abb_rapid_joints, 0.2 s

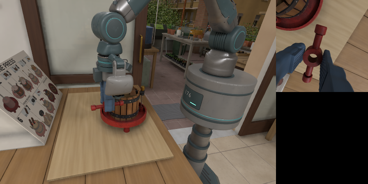R joints -13 45 88 0 47 8, 639 138 183, 1 1 -100, -8 100 1, 33. Torso joints 289. Base. Camera 730 584 466, -35 -82 -44, -93 36 7
MoveAbsJ [-12.7,44.6,87.5,0.4,47.1,8.1], vmax, fine, tool0;
g_MoveTo 33.0;
Set_torso [288.6];
Set_base [0.0,0.0,0.0];

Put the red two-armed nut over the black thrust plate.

MoveAbsJ [-10.1,37.7,93.4,-0.2,48.7,4.9], vmax, fine, tool0;
g_MoveTo 24.7;
